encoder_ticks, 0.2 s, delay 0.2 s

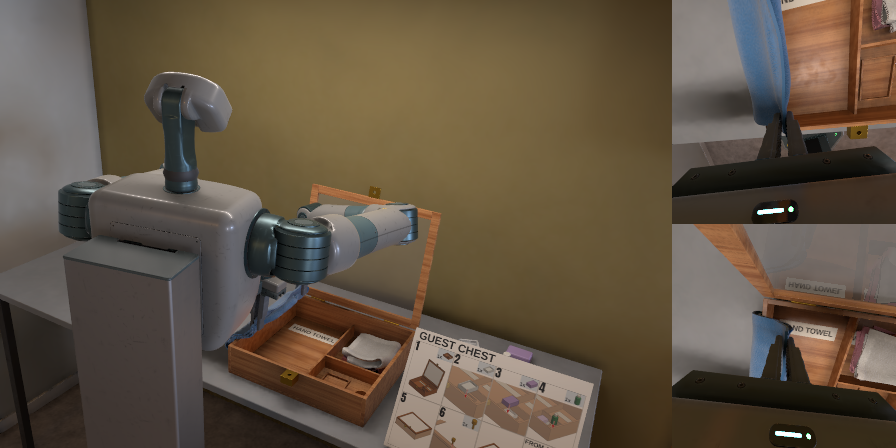R joints 80 20 -100 83 -97 69 -104, 655 -49 154, 3 10 -99, -19 -98 -10, 8. L joints 81 11 -109 116 74 -82 98, 423 -1 154, 1 11 -99, -20 -97 -11, 10. Torso joints 844. Base. Camera -883 -567 1064, 89 24 -39, 29 -96 6
2960,2275,906,2995,944,2839,867,8,2975,2169,807,3370,2888,1119,3160,10,844,0,0,2048

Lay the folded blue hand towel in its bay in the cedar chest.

2897,2358,906,3017,915,2748,807,7,2914,2053,770,3250,2857,1096,3179,7,844,0,0,2048
